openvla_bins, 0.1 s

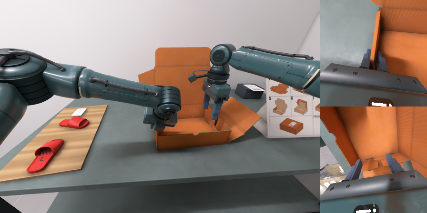R 197 19 474, 1 87 49, -7 -49 87, 70. L -19 81 495, -21 47 86, 98 15 15, 18. Base. Head 1 30. Camera 359, 0 -87 -50

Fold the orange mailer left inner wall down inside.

130 130 127 128 128 128 161 121 130 125 128 128 128 24 128 128 128 128 128
